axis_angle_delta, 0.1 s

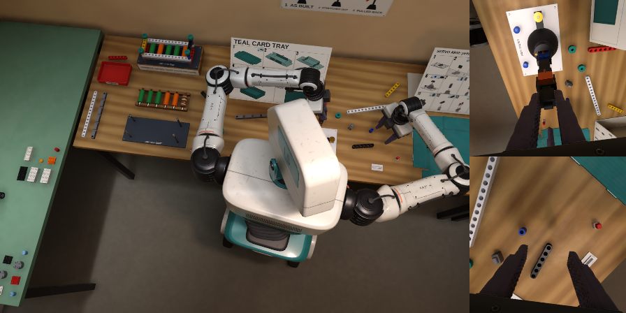R 469 -360 118, 0 0 -100, -78 -62 0, 64. L 416 -85 276, 6 -35 -94, 99 15 1, 23. Base. Camera -209 29 1524, 28 12 -95, 28 -96 -4

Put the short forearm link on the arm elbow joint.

right position: 0.0 0.0 0.1
left position: 0.0 0.0 0.5; rotation: 0.58 0.80 0.16 0.3; gripper: 1.2
base: 0.0 0.0 0.0
